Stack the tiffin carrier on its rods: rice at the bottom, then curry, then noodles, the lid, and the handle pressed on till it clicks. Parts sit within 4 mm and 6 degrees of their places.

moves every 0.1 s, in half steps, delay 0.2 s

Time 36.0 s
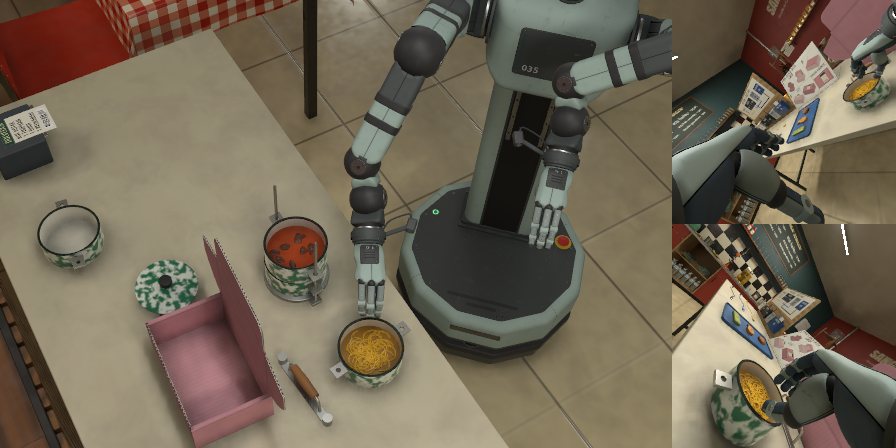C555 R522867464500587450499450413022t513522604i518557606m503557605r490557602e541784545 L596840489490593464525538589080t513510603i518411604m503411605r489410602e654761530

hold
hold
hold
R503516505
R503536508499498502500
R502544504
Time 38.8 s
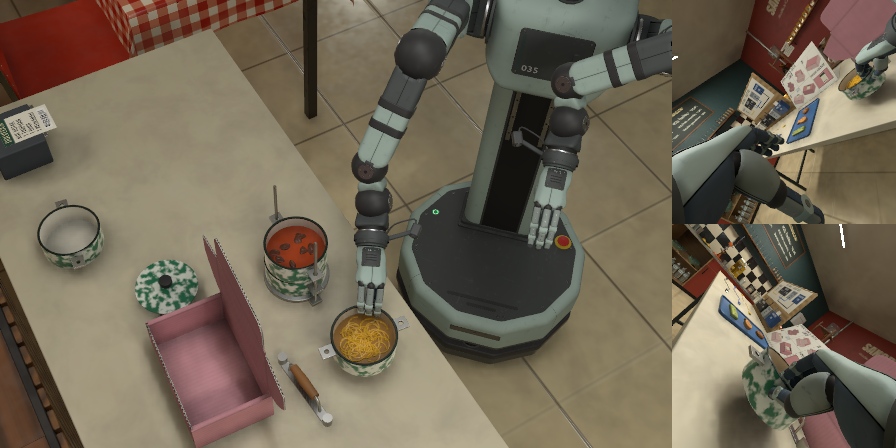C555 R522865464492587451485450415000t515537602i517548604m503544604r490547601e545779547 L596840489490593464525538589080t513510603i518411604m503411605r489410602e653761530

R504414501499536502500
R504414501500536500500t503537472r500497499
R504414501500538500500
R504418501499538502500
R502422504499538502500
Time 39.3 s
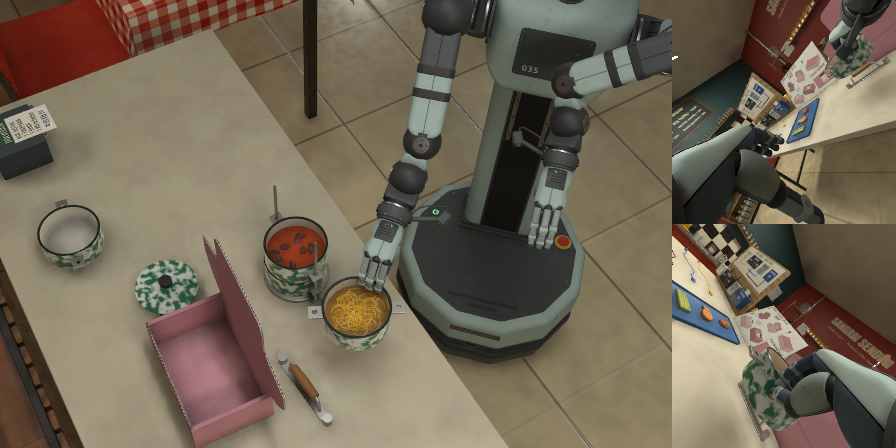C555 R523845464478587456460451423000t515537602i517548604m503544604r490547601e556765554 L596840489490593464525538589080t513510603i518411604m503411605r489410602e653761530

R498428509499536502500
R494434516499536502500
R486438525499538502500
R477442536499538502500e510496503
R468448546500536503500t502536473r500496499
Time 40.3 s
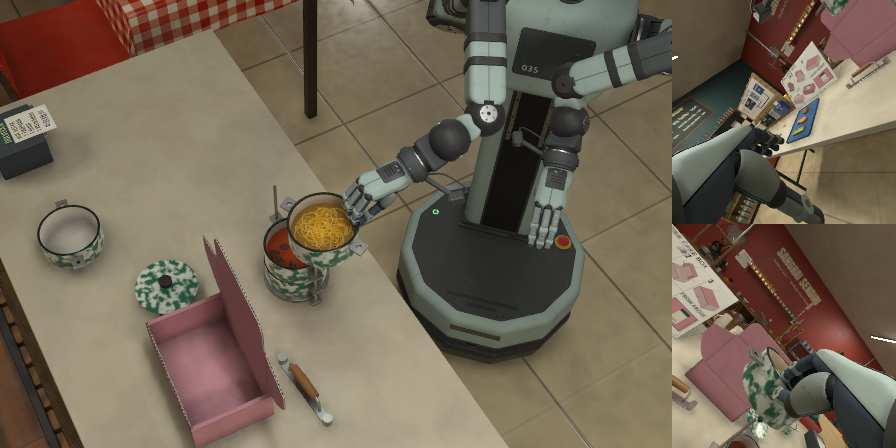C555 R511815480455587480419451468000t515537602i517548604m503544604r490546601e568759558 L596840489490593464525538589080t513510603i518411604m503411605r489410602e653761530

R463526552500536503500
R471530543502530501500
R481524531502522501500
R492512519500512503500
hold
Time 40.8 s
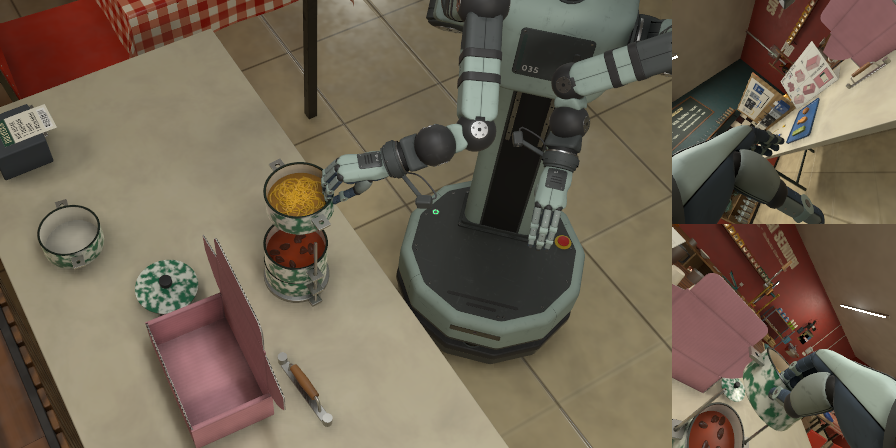C555 R502821492451587496413451494000t515537602i517548604m503543604r490546601e566765553 L596840489490593464525538589080t513510603i518411604m503411605r489410602e653761530

hold
hold
Rt501536473i498472483r500496498
R502496501
hold
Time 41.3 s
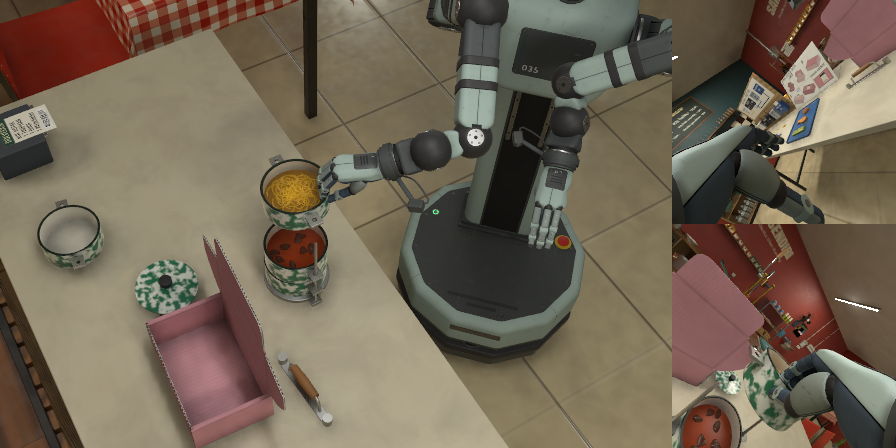C555 R501822494451587498413450497000t515537602i517548604m503543604r490546601e566765552 L596840489490593464525538589080t513510603i518411604m503411605r489410602e653761530

hold
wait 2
Rt500536474
R503496505
hold
hold
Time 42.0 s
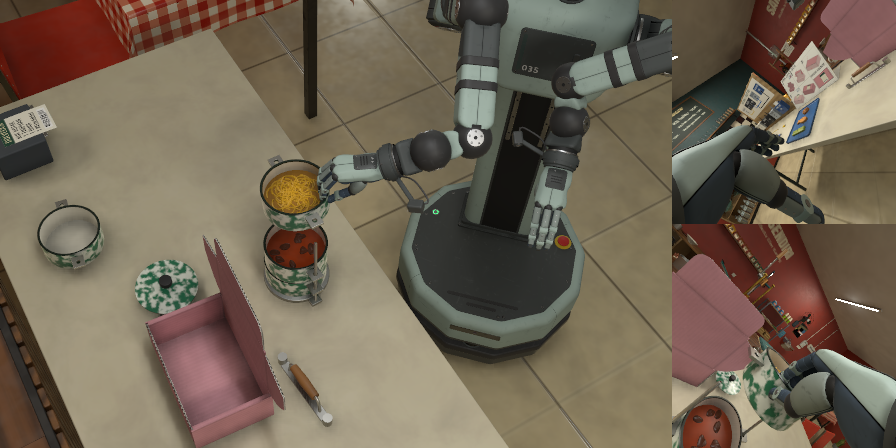C555 R501822494451587498413451497000t515536603i518548604m503543604r490546601e566765552 L596840489490593464525538589080t513510603i518411604m503411605r489410602e653761530

hold
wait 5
R502518501500496506500
R498542499498492509500t500535474r501495498
R498554499499492507500
R500554500
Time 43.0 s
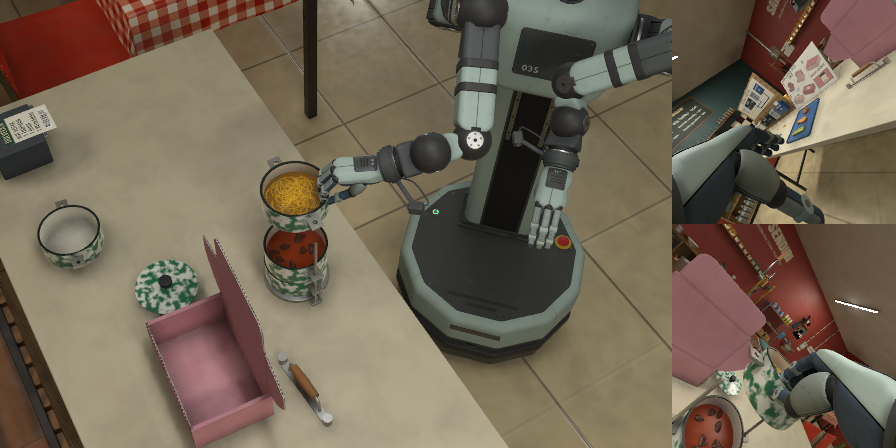C555 R500827494448586496415448495000t514536603i518548604m503543604r490546601e566767551 L596840489490593464525538589080t513510603i518411604m503411605r489410602e653761530

R503546503
R502534504499500502500
R503526505
R503522505
R503510503
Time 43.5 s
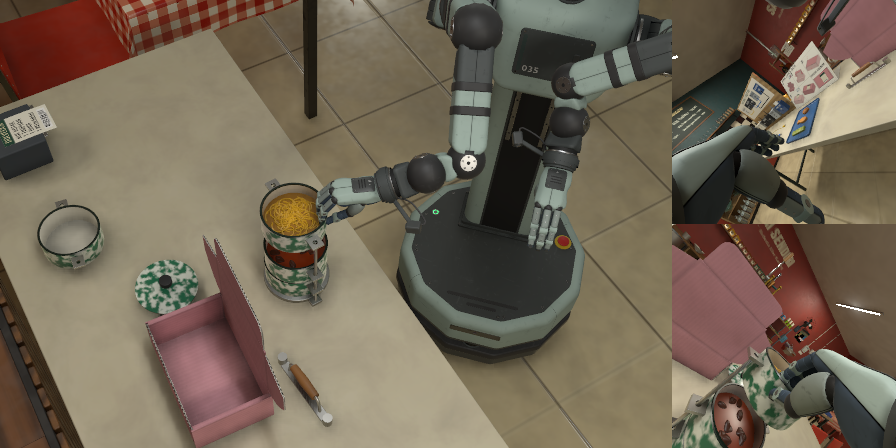C555 R500840493448585495415447494000t514536603i518547604m503543604r490546601e565773547 L596840489490593464525538589080t513510603i518411604m503411605r489410602e653761530

Rt499535475
hold
hold
hold
R502514501
R502532501499500502500
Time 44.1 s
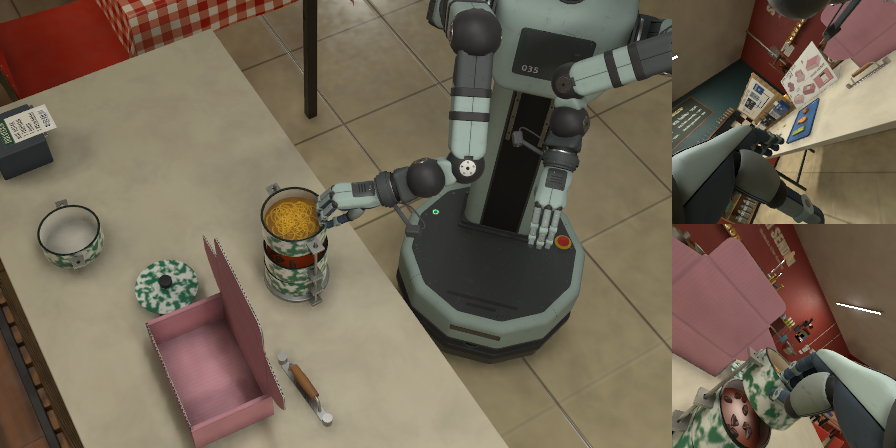C555 R500842493448585495415447494000t514536603i518547604m503543604r490546601e564774546 L596840489490593464525538589080t513510603i518411604m503411605r489410602e653761530

R502536501
R500530503497502503500
R502526504
R502522504500500500500t500528483i498478488m501489493r500496498
R503510503t499510496i500492497m500496498r500498499
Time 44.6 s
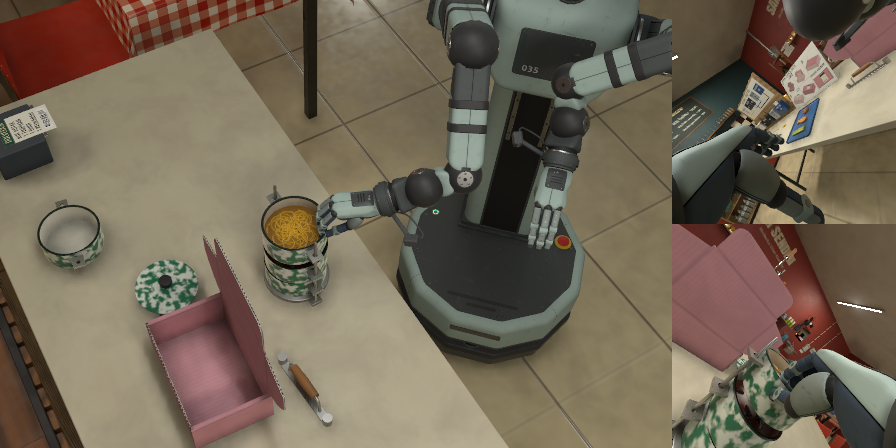C555 R500851493447585494415447495000t514536603i518547605m503543604r490546601e564780542 L596840489490593464525538589080t513510603i518411604m503411605r489410602e653761530

Rt500499500i500501500m501500500r500501500
R503500503m500501500
Rt499500500m500501500r500501500 L502500501
Rt499500499i500500499m500501499r500501500
Rt499498500i500502500m500502500r500503500
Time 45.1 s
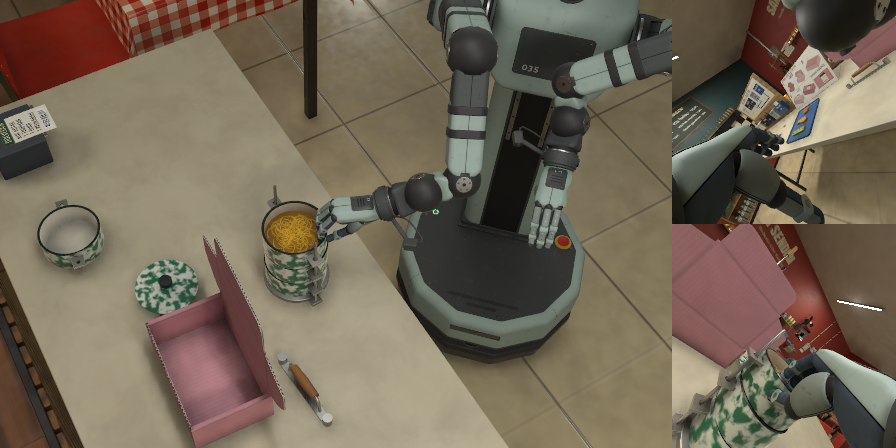C555 R500852493448585494415447495001t514534603i518550605m503546605r490547602e563781542 L596840489490593464525538589080t513510603i518411604m503411605r489410602e653761530

Rt499492500i500507500m500509500r500507500
Rt498487501i500510500m500512500r500509500
Rt499489501i500508500m500509500r499506500
Rt499494501i500503500r499503500
Ri500499501
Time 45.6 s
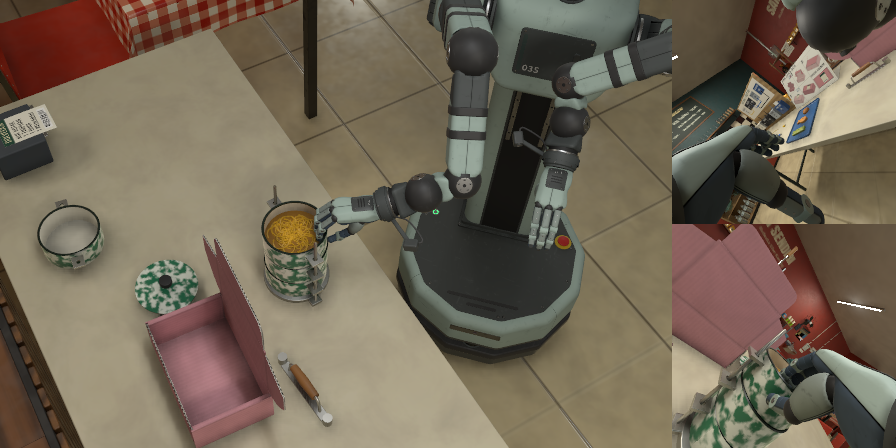C555 R500852493447585494415447495021t513523604i518559605m503556605r490556602e564781542 L596840489490593464525538589080t513510603i518411604m503411605r489410602e653761530

Ri500497501r500501500
Ri500497500
hold
hold
R500476503
R499454504
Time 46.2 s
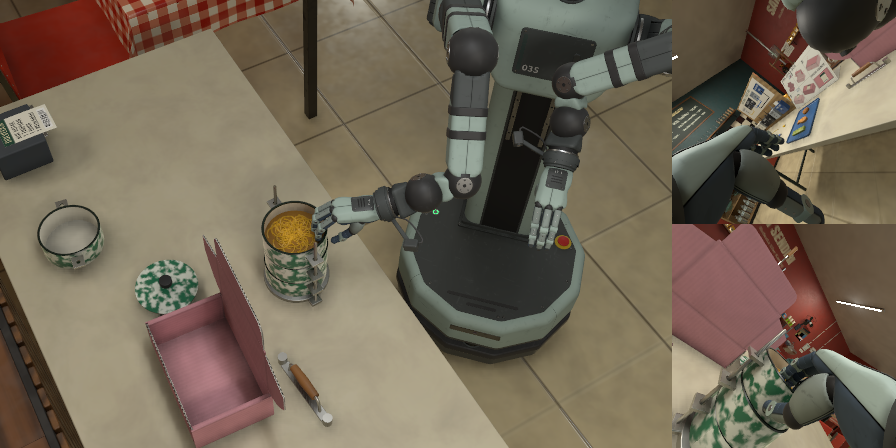C555 R500852493447585494415447495022t512522604i518556605m503557605r490557602e564781542 L596840489490593464525538589080t513510603i518411604m503411605r489410602e653761530

R495442509
R487436515
R472432526
R462432536
R464442532
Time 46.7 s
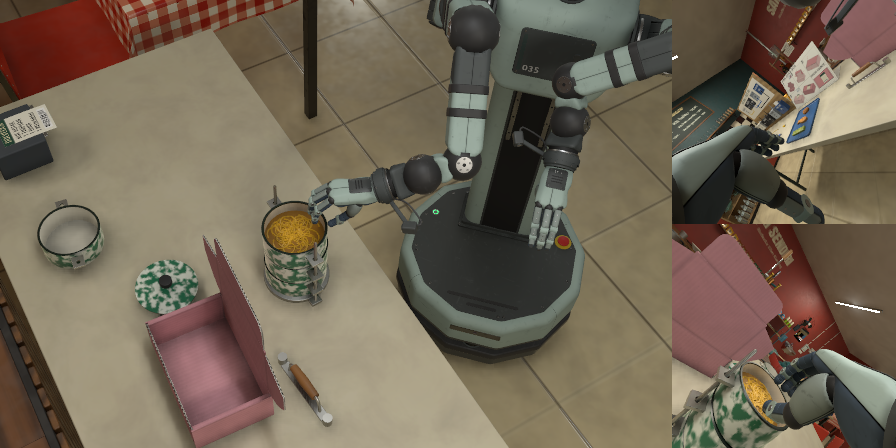C555 R497837496447585494415447495022t512522604i518556605m503557605r490557602e562770549 L596840489490593464525538589080t513510603i518411604m503411605r489410602e653761530

R473456525
R487476515
hold
hold
hold
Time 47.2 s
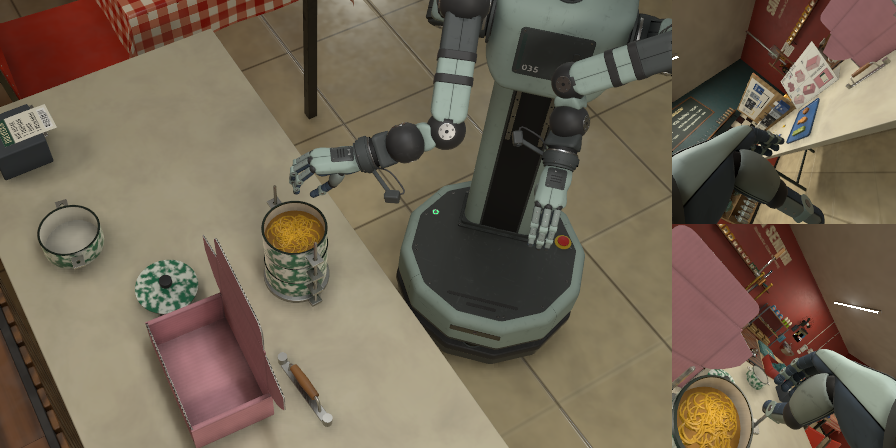C555 R491828502448585494415447495022t512522604i518556605m503557605r490557602e559763555 L596840489490593464525538589080t513510603i518411604m503411605r489410602e653761529

hold
hold
B502498498
B508491494
B516481487
B523470481
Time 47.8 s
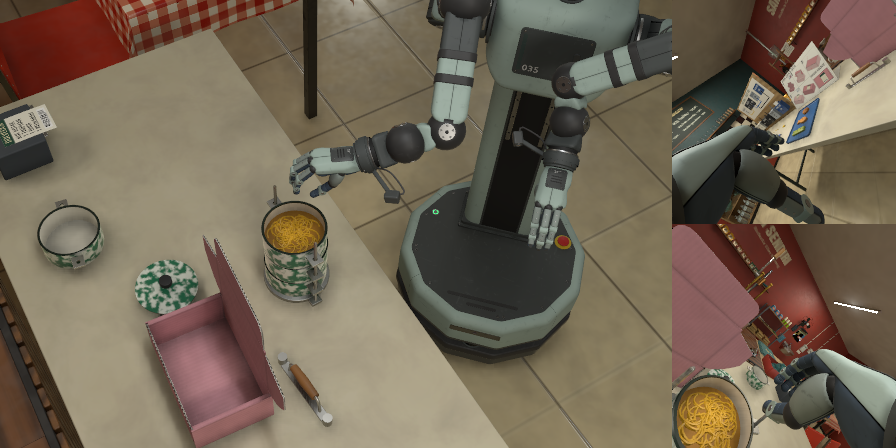C555 R489827502447585494415447496022t512522604i518556605m503557605r490557602e557763555 L594840489489593464526538589080t513510603i518411604m503411605r489410602e651761528

B529463476
B534457471
B537453469
B538451468
B536454469
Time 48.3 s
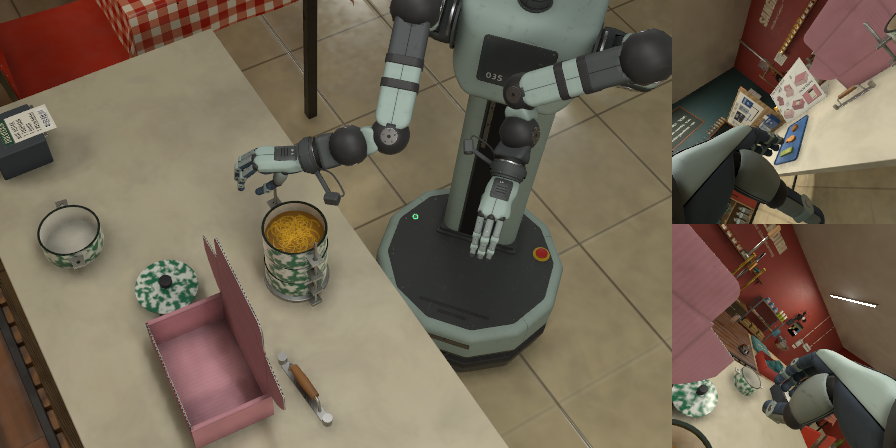C555 R452828505447585500415447504022t512522604i518556605m503557605r490557602e526763551 L556840482486593465535537586080t513510603i518411604m503411605r489410602e617761516

B534456471
B530462475
B524470480
R509494502499500502500 B517479486
B509489492
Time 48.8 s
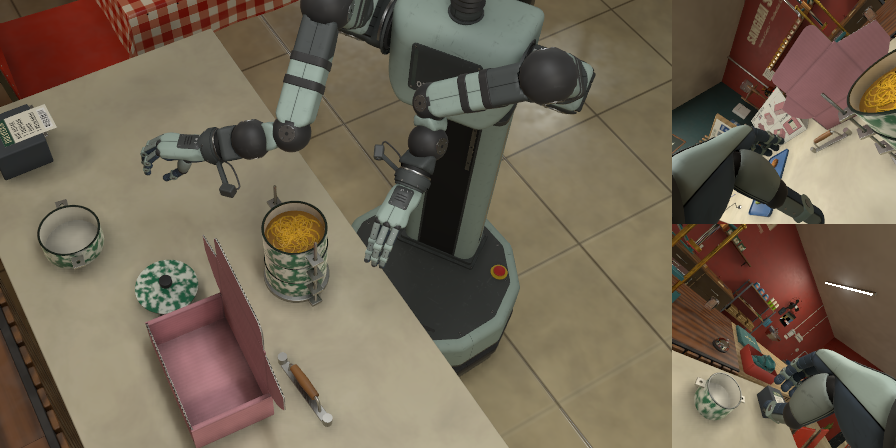C555 R417828513448585505416448512022t512522604i518556605m503557605r490557602e494763552 L518840480483593467543537582080t513510603i518411604m503411605r489410602e581761507

hold
hold
hold
hold
hold
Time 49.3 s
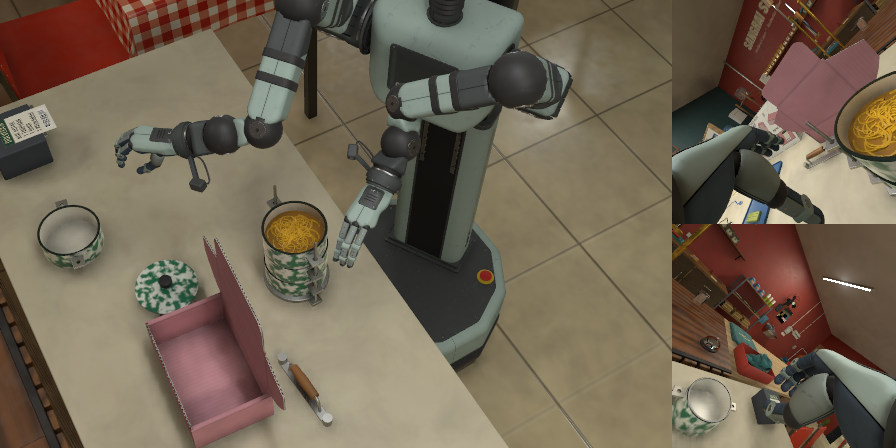C555 R412827515447585505416447514022t512522604i518556605m503557605r490557602e490763552 L512840480482593467544538581080t513510603i518411604m503411605r489410602e577761506

hold
hold
hold
R505506497503492497500i500501500r500501500 L529498491
R506520490504484493500t500498500i500503500m500502500r500502500 L553498475
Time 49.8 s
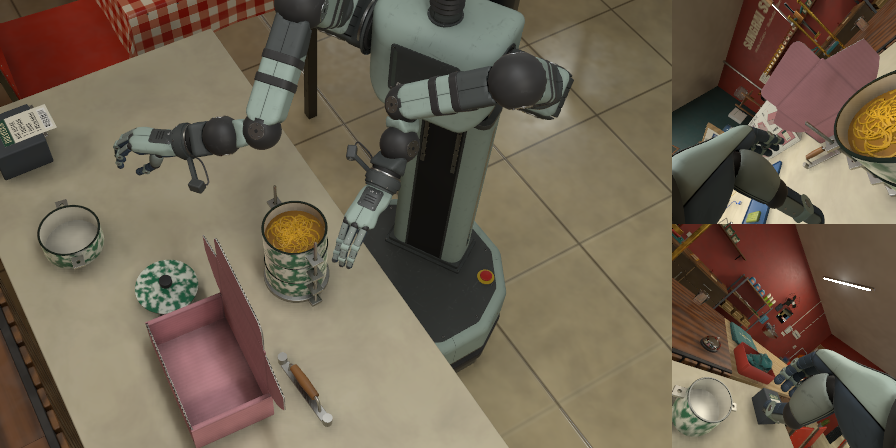C555 R411828515448585505416447514022t512522604i518556605m503557605r490557602e490763552 L511840480482593467544538581080t513510603i518411604m503411605r489410602e576761506

R509528484505476491500 L574498463
R510532479506470490500r500502500 L588500459
R511536478508468488500t500498500i500502500m500502500r500502500 L580498466
R511536478508468488500t500498500i500502500m500502500r500502500 L558498476e577520474
R508538481506468487500t500498500i500502500m500502500r500502500 L529498488
